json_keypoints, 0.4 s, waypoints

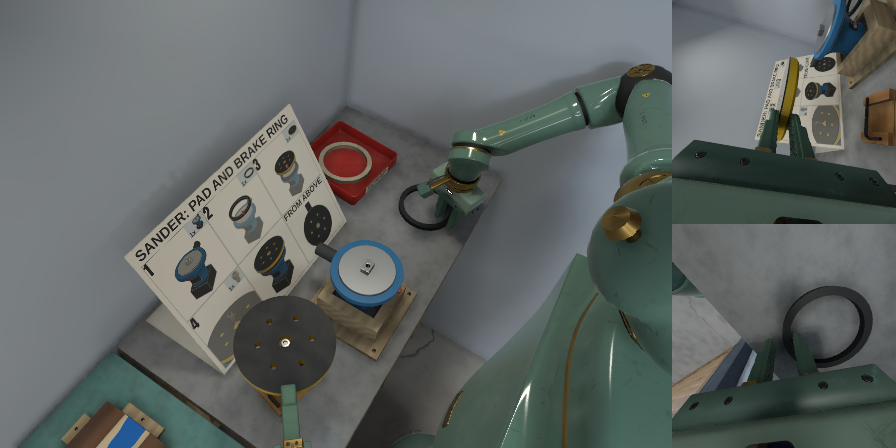R 318 -423 918, 0 0 -100, 94 -35 0, 26. L 351 125 1084, 63 -78 1, 0 -2 -100, 16. Base. Camera 209 309 1810, 27 -53 -81, -85 -52 6
{"right": {"points": [317.4, -423.3, 1037.7, 296.2, -415.3, 917.6, 339.4, -431.4, 917.7]}, "left": {"points": [275.8, 218.2, 1082.2, 351.0, 124.5, 1065.9, 351.1, 125.1, 1101.5]}, "base": [0.0, 0.0, 0.000]}

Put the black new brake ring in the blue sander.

{"right": {"points": [318.4, -430.4, 1019.9, 297.2, -422.3, 899.9, 340.4, -438.4, 900.0]}, "left": {"points": [275.8, 218.2, 1082.2, 351.1, 124.5, 1074.0, 351.1, 124.9, 1094.3]}, "base": [0.0, -0.1, 0.000]}
